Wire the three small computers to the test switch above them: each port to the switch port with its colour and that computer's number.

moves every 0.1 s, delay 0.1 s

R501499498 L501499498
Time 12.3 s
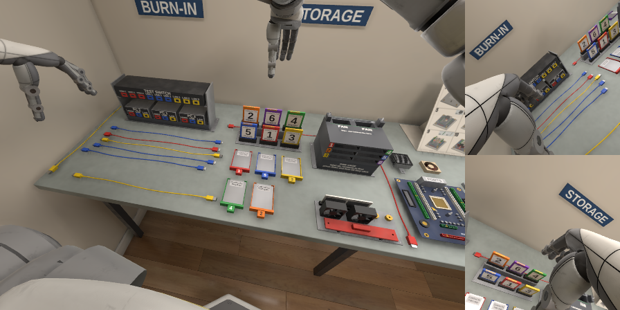C547 R526548384500600500538500593104t509490633i525612635m507613635r489613631e581518305 L401556348500600500462500407104t509510633i525388635m506387635r489387631e350560270 E522547

R501497498 L501497498
R501493498e497495501 L500492498e500493501
R501487498e498488501 L500486499e500487500
R500481498e498482501 L501481498e500481500
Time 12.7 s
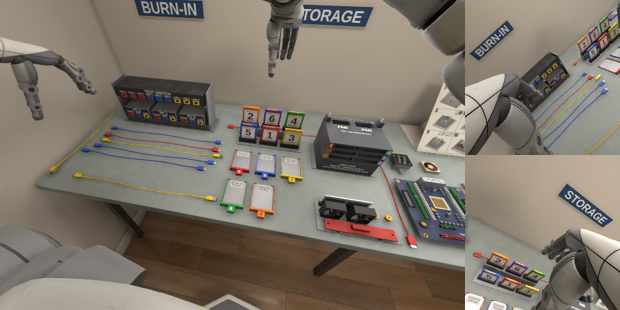C547 R526548384500600500538500593104t509490633i525612635m507613635r489613631e581518304 L401556348500600500462500407104t509510633i525388635m506387635r489387631e350561270 E522547

R501477498e497479501 L501477498e500478501
R501473498e496477500 L501473498e500476503
R501475498e496479501 L501475498e500477503
R500478499e497481501 L500479498e500479501
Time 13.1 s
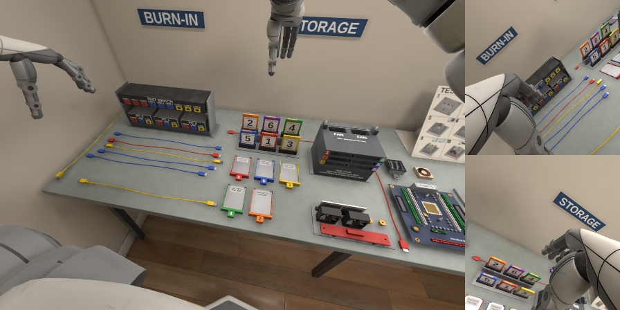C547 R526546384500600500538500593104t509490633i525612635m507613635r489613631e581518304 L401554348500600500462500407104t509510633i525388635m506387635r489387631e350561271 E522547

R500480499e497481501 L500480499e500480500
R501479498e498480501 L501479499e500479501
R501478498e498480501 L501478498e500478501
R501478498e498480501 L501478498e500478500
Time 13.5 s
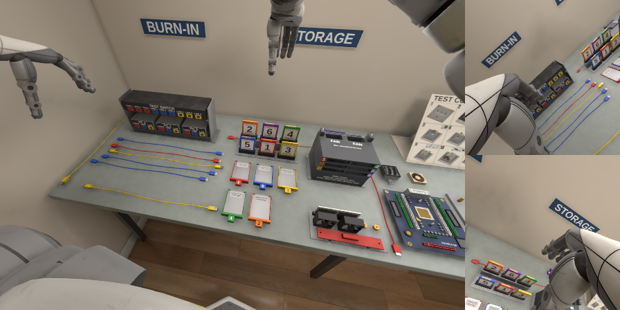C547 R526547384500600500538500593104t509490633i525612635m507613635r489613631e581518304 L401555348500600500462500407104t509510633i525388635m506387635r489387631e350561270 E522547

R501478498e497479501 L501477498e500478500
R501477498e497478501 L501476498e500477501
R501477498e497479501 L500477498e500478501
R500478498e497480501 L500478498e500479500
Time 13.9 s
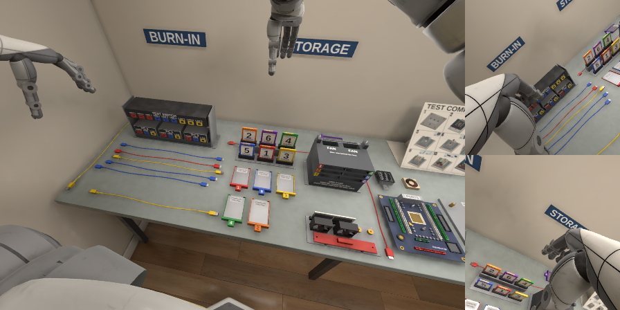C547 R526547384500600500538500593104t509490633i525612635m507613635r489613631e581518304 L401555348500600500462500407104t509510633i525388635m506387635r489387631e350561271 E522547

R500478498e497480501 L501478498e500479500
R501478498e498480501 L501478498e500478500
R501482498e499481501 L501481498e500480499
R501487498e499485501 L501487498e500485498
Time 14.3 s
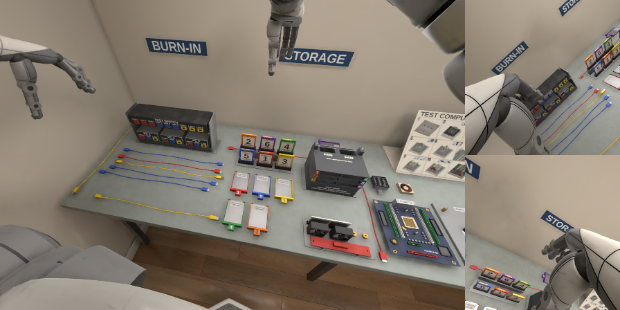C547 R526547384500600500538500593104t509490633i525612635m507613635r489613631e581518304 L401555348500600500462500407104t509510633i525388635m506387635r489387631e350561270 E522547

R501493498 L501493498e500492499
hold
hold
hold
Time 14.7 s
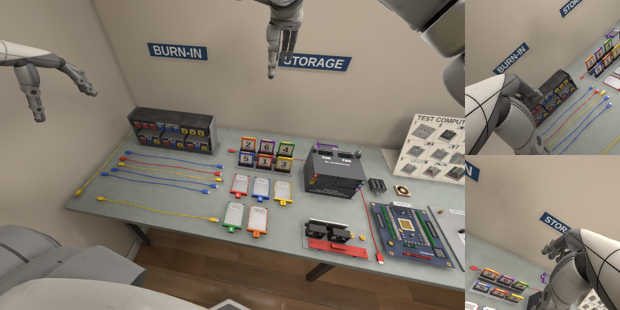C547 R526549384500600500538500593104t509490633i525612635m507613635r489613631e581518305 L401557348500600500462500407104t509510633i525388635m506387635r489387631e350561270 E522547

hold
hold
L501499498
L502505501499498498500
L503514504498495494500
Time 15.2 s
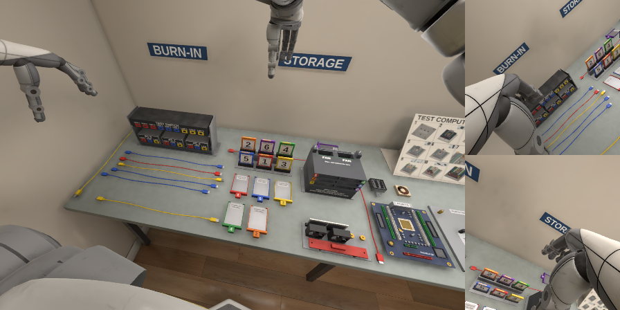C547 R526549384500600500538500593104t509490633i525612635m507613635r489613631e581518305 L401557348500600500463500407104t509510633i525388635m506387635r489387631e350561270 E522547

L505525507497493491500e500510492
L507535509495490488500e500513488
L509545509494487484500e501517484
L511555508493485481500e502522480
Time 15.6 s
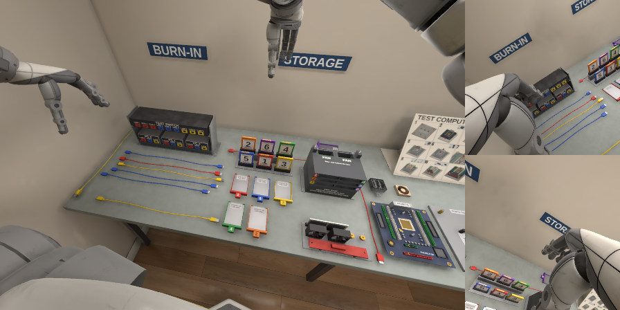C547 R525549384500600500538500593104t509490633i525612635m507613635r489613631e581518304 L404570352517598494475498403104t509510633i525388635m506387635r489387631e350565266 E522547

L514564505491482478500e504526478
L517571500490480476500e506527474
L520577492489479475500e507528467
L524580483488477473500e510529463
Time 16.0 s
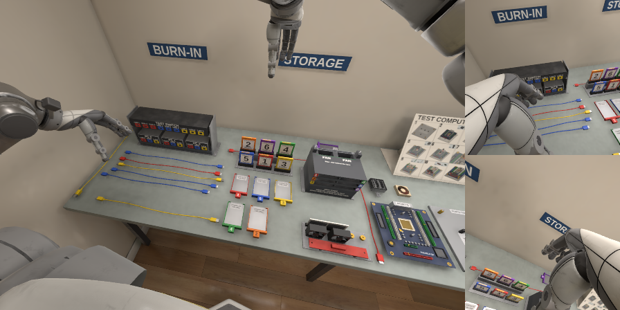C547 R526548384500600500538500593104t509490633i525612635m507613635r489613631e581518304 L412599354551585489500487401104t509510633i525388635m506387635r489387631e351575256 E522547

L529579473487476471500e513528460
L535574464486477469500e515526457
L540567455485477468500e518524456
L543558448484477468500e521521454
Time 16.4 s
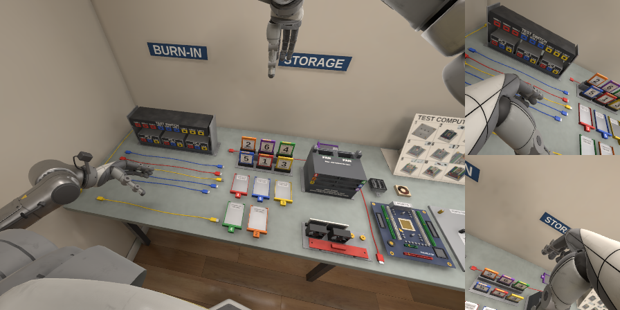C547 R526548384500600500538500593104t509490633i525612635m507613635r489613631e582518304 L427631342585552497521461410104t509510633i525388635m506387635r489387631e356587239 E522547

L546546444484478467500e523518454
L547533442485480466500e523514456
L547521442486481467500e523509459
L545510445486483469500e523506463
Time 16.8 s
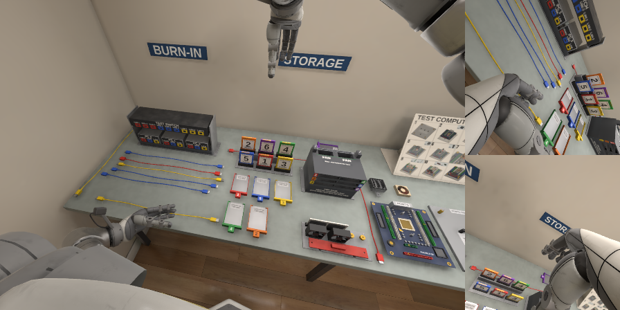C547 R526548384500600500538500593104t509490633i525612635m507613635r489613631e581518305 L447648320598507521519431430104t509510633i525388635m507387635r489387631e366595218 E522547

L542501450487485470500e522504467
L536494456489487472500e520501472
L531490462491489475500e517499477
L525489471493491479500e513500483
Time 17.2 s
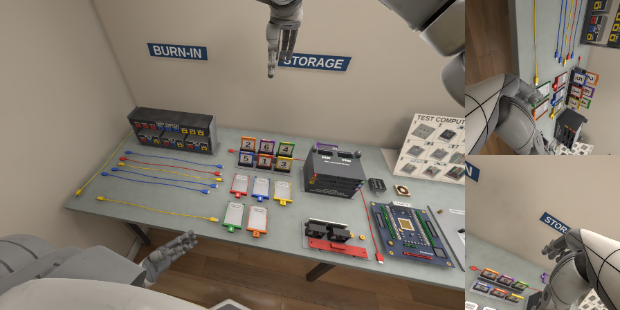C547 R525549384500600500538500593104t509490633i525612635m507613635r489613631e581518305 L464646300585471544499415447104t509510633i525388635m506387635r489387631e377597202 E522547

L518489478495494484500e510500488
L512491484497496488500
L507495490498498493500
L503498496
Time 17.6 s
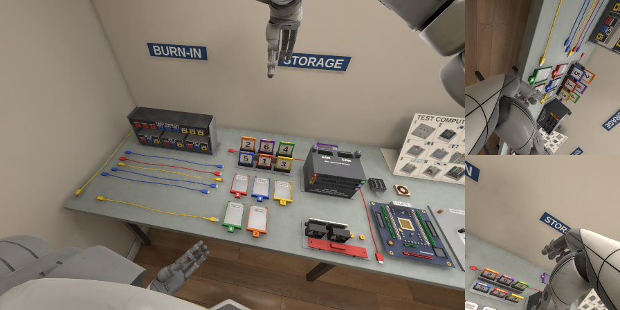C547 R525548384500600500538500593104t509490633i525612635m507613635r489613631e580518305 L470642292572457555484413452104t509510633i525388635m506387635r489387631e383596195 E522547

hold
hold
hold
hold
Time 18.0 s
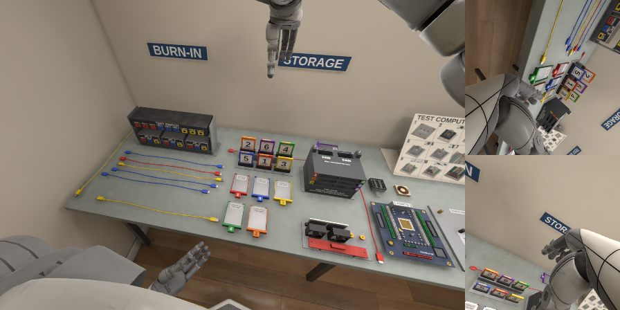C547 R525548384500600500538500593104t509490633i525612635m507613635r489613631e581518305 L471641292572457555484413453104t509510633i525388635m506387635r489387631e383596195 E522547

hold
L501499498
hold
L501499498
hold
L500499498
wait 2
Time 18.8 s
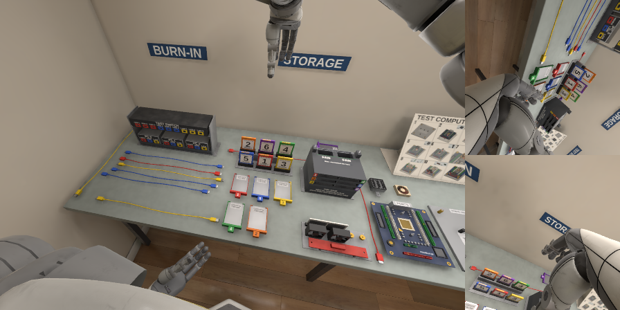C547 R525548384500600500538500593104t509490633i525612635m507613635r489613631e581518305 L471641292572457555484413453104t509510633i525388635m506387635r489387631e383596195 E522547

R499500498501500502500
R496502499501501506500
R494504500502502509500e505506500 L501499499
R491505501503503513500e507507500
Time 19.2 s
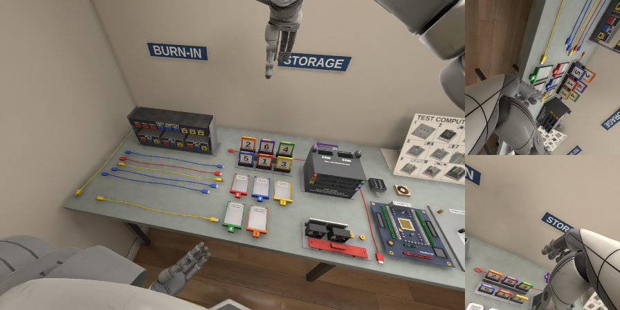C547 R524549385494600501539502592104t509490633i525612635m507613635r489613631e581519305 L471641292572457555484413453104t509510633i525388635m506387635r489387631e383596195 E522547

R488506501503504517500e511512499
R486506501502506521500e513514498
R483506500502507526500e515517498
R481504499501508530500e517520497
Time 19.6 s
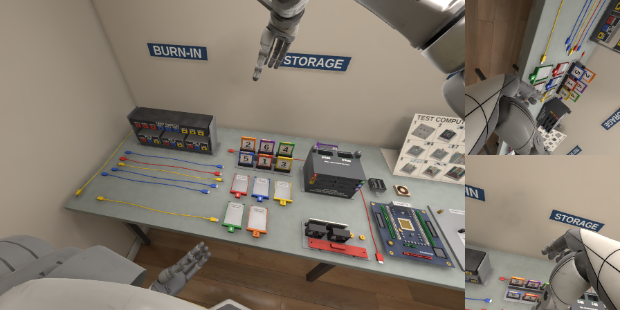C547 R516552386467594506544510589104t509490633i525612635m507613635r489613631e586523305 L471641292572457555484413453104t509510633i525388635m506387635r489387631e383596195 E522547

R481501498499510534500e517521497
R481497496497512538500e521523494
R483493494495514542500e520526495
R487488494491515545500e523529491
